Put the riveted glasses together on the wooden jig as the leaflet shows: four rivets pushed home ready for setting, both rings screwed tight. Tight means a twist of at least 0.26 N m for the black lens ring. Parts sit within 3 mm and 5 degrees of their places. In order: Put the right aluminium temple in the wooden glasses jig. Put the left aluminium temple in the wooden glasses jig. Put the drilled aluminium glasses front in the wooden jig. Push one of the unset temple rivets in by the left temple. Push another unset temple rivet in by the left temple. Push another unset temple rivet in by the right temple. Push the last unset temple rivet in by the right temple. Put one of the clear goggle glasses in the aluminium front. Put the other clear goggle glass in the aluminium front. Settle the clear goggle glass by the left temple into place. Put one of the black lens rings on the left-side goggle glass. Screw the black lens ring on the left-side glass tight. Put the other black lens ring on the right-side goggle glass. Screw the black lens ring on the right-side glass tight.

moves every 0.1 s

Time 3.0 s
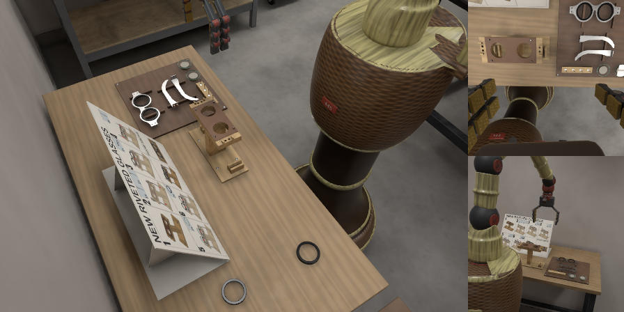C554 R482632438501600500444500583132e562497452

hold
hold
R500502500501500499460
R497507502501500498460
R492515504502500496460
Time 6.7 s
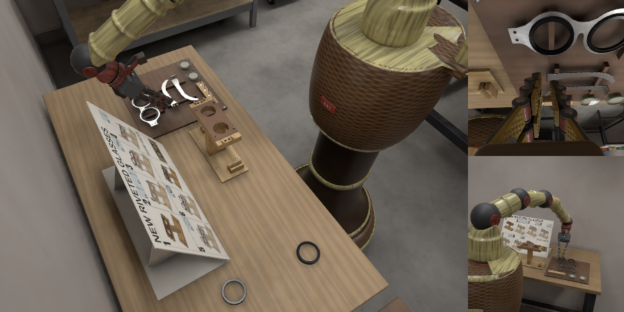C554 R445699451553579531450501586012e497587443

hold
R503500500
R504502501
R506506503501500500500
R507508504
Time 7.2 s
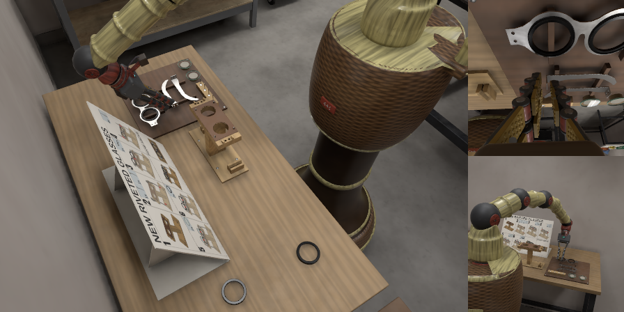C554 R446701451553579531450500586012e497588443

R508510504
R508509504500500500500
R507507503
R505504502
hold
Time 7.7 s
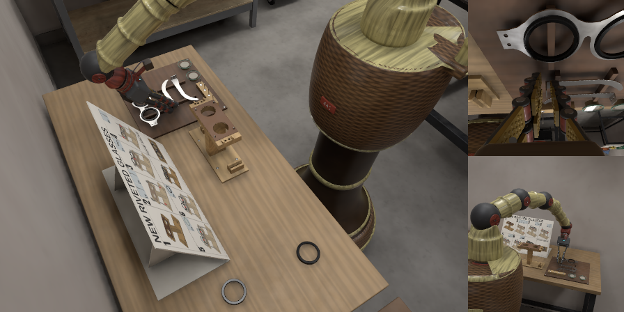C554 R448706453553579531450500586012e497590444

R503499500
R503498500500500500488
hold
hold
hold
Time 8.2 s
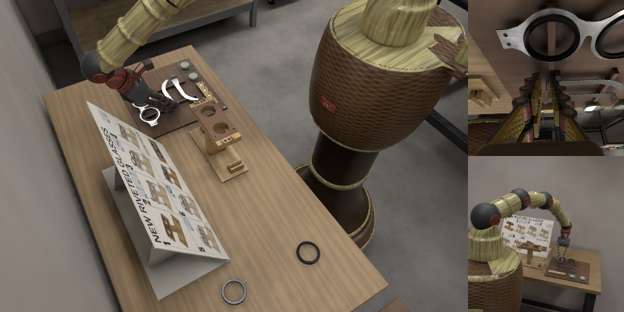C554 R449706453554579531450500586011e497590444

hold
hold
hold
hold
hold
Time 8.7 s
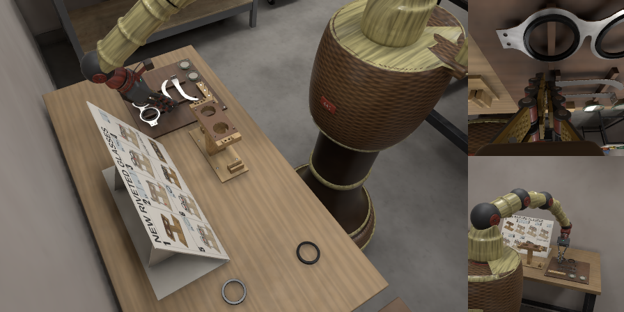C554 R449706453554579531450500586001e497590444

hold
hold
hold
R501495500
R501491500500501500500
R502482498502504501500
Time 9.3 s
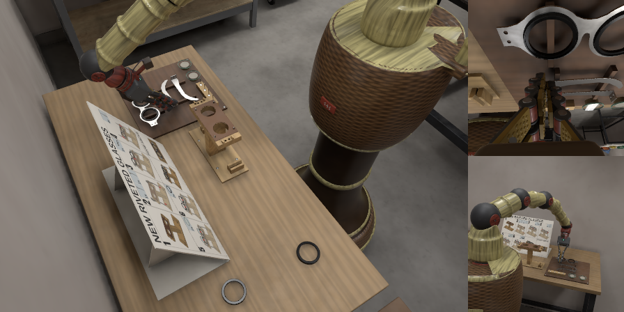C554 R449704453554578531451500587000e497589444

R503473496506508503500
R502462492511515505500
R502454488516523506500
R502449485521530508500
R503447483525534509500
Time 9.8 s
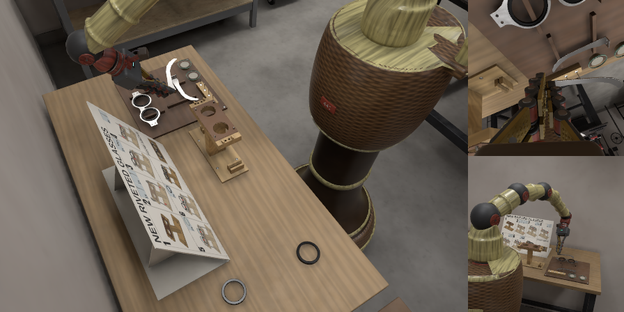C554 R449684448556577531486471595000e499576442

R503446482526535509500
R504446482527535509500
R505447483528535509500
R508450483528535510500
R514456483529535510500
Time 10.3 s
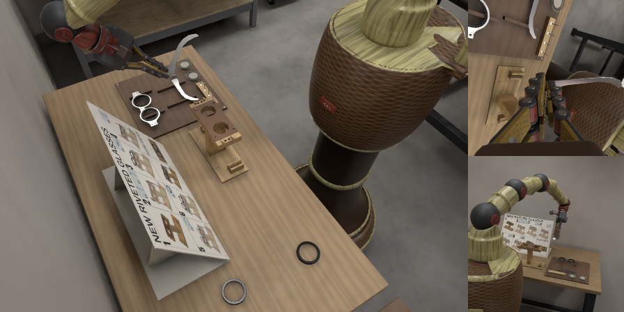C554 R451658439561572531546435560000e502564438

R522463482529534509500
R530473483530533509500
R536481483530533509500
R541493484530533510500
R542503486531532510500
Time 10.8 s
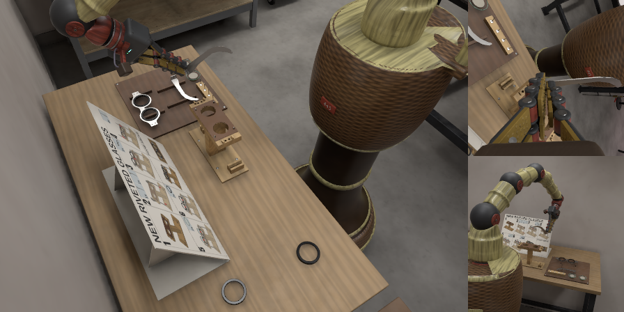C554 R467649431567567531573433487000e509550433

R538514489532532510500
R531522490531531509500
R522528493529528509500
R515530497527525508500
R508528499522520507500
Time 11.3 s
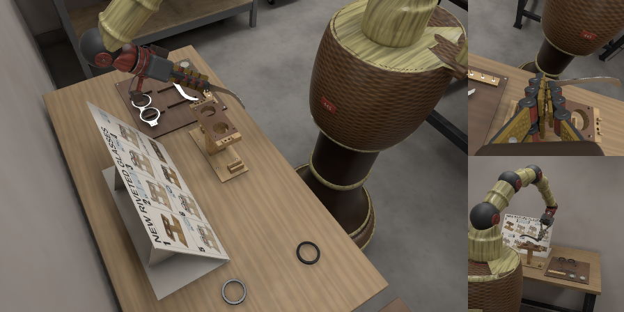C554 R479662427572562531559468426000e510553430

R504525500517516506500
R503518500512511504500
R502510500507506503500
R502503500503503502500
R502500500501501501500
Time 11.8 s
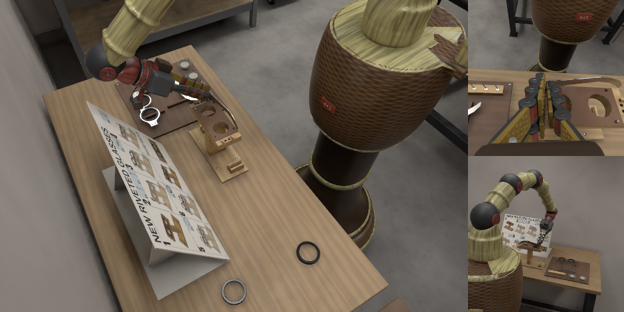C554 R480669427573561531549484414000e508560430

hold
R501498500
hold
R500500500500501500500
R500502500500503500500
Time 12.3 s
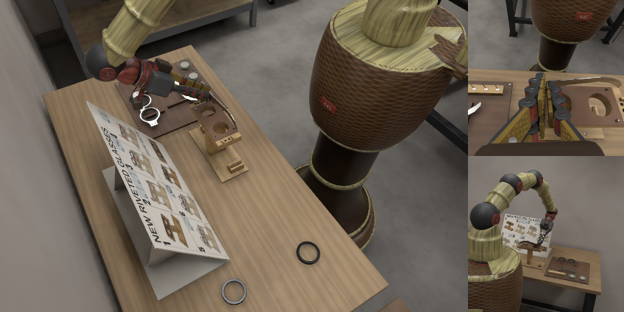C554 R479669427573561530549484414000e507560430

R499504500501504500500
R499505500501504500500
R500504500
R501503500
R502501499
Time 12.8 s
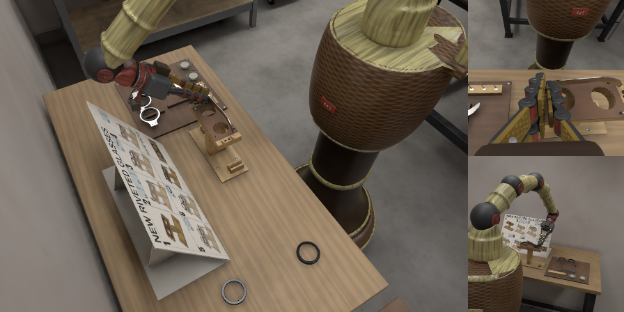C554 R478672427575560527545484412000e506564431

R502500499500501501500
hold
hold
R502499500
R501499500500500500510
R501499500500500500507
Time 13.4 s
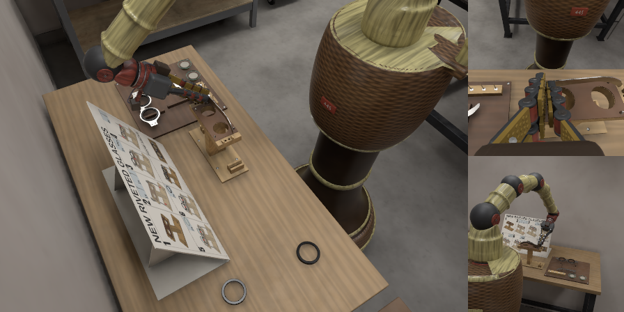C554 R478672427575560527544485412000e506564431

hold
hold
R502498500
hold
hold
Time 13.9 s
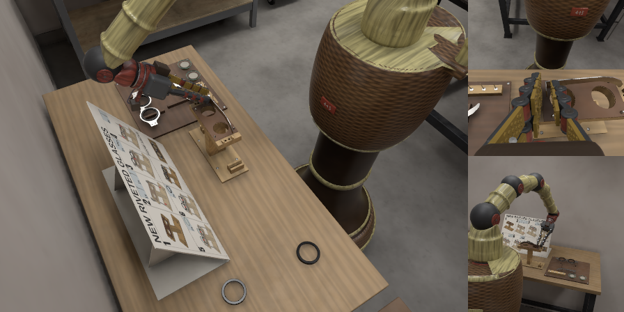C554 R478672427575560527544485412013e506564431

hold
R500496499
R498494498499500500505
R496491498495497499500
R496490498489494498500
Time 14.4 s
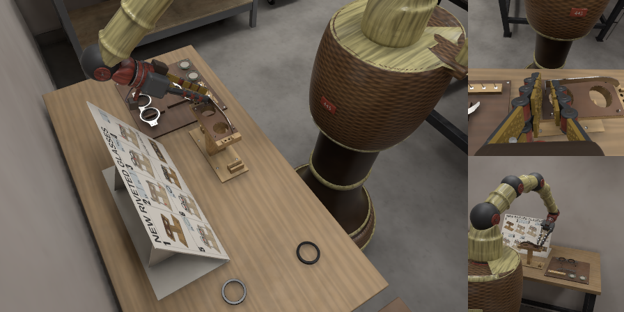C554 R477670427575560526545482413013e506564431

R497490498477488495500
R499492499465482493500
R501494499456477493500
R501495499453475494500
R501495499452473497500
